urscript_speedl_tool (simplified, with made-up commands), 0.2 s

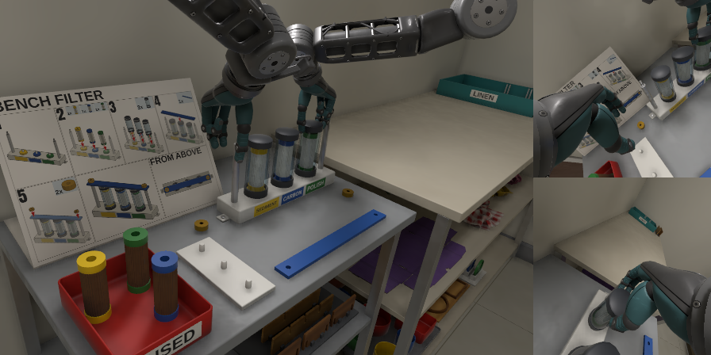R 140 316 967, 0 100 1, 72 0 69, 53, tips 14 11 124, 24 79 125, 7 80 126, -10 42 57. L -44 269 663, 1 100 1, 57 0 -82, 54, tips 15 -12 124, 24 -81 125, 6 -81 125, -10 -40 66. Base. Camera 487, 4 44 90, 100 -9 0

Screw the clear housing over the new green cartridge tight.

right: speedl(in_tool([0.001, 0.002, 0.000, 0.00, 0.02, -1.30]), a=5)
right: rq_move(92)
right: set_thumb([-0.002, -0.026, 0.000])
right: set_index([0.001, 0.026, 0.001])
right: set_middle([-0.001, 0.027, 0.001])
right: set_ring([0.000, -0.005, 0.011])
left: speedl(in_tool([0.000, 0.000, 0.000, 0.00, 0.00, 0.00]), a=5)
left: rq_move(111)
left: set_thumb([0.000, 0.000, 0.000])
left: set_index([0.000, 0.000, 0.000])
left: set_middle([0.000, 0.000, 0.000])
left: set_ring([0.000, 0.000, 0.000])
set_base([0.000, 0.000, 0.00])
